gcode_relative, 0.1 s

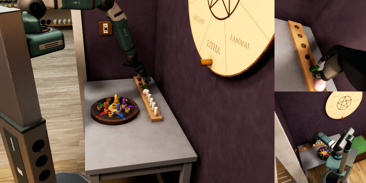R 641 -159 63, -5 -8 -100, 99 -16 -4, 16, tips 15 25 125, 15 68 126, 6 43 74. Base. Camera -519 -1062 782, 68 57 -46, 64 -77 1

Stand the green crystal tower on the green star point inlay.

G91 G1 X0.1 Y0.0 Z-3.7 A0.0 B0.0 C0.0 S5.5
M100 (index) 0.0 -1.0 0.0
